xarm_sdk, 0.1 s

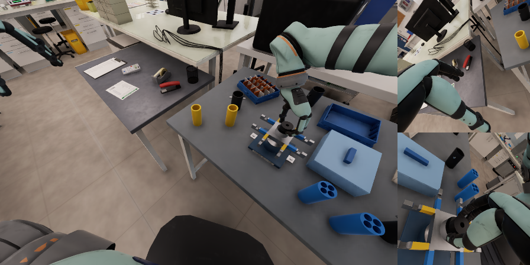R 482 -144 124, 0 0 -100, -86 -52 0, 32, tips 16 18 104, 18 63 105, 3 62 105. L 320 390 323, 0 0 -100, -100 0 0, 81, tips 13 10 103, 18 -89 104, 3 -90 105. Base. Camera 178 25 440, 56 20 -80, 26 -96 -5
right.set_servo_cartesian([482.0, -143.8, 123.7, -180.0, 0.3, -58.9])
right.set_gripper_position(336)
right.move_thumb(15.8, 18.1, 104.5)
right.move_index(18.2, 62.7, 105.3)
right.move_middle(2.8, 62.4, 105.3)
left.set_servo_cartesian([319.7, 390.0, 322.9, 179.9, -0.1, -90.0])
left.set_gripper_position(850)
left.move_thumb(12.7, 10.3, 103.3)
left.move_index(17.8, -89.0, 104.3)
left.move_middle(3.4, -89.5, 105.2)
base.move(0.0, 0.0, 0.0)

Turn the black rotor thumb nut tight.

right.set_servo_cartesian([482.4, -144.1, 124.4, -180.3, -0.1, -32.9])
right.set_gripper_position(392)
right.move_thumb(12.8, 15.1, 104.5)
right.move_index(17.2, 66.7, 105.3)
right.move_middle(3.7, 63.4, 105.3)
left.set_servo_cartesian([319.4, 388.9, 323.5, 179.9, -0.1, -90.0])
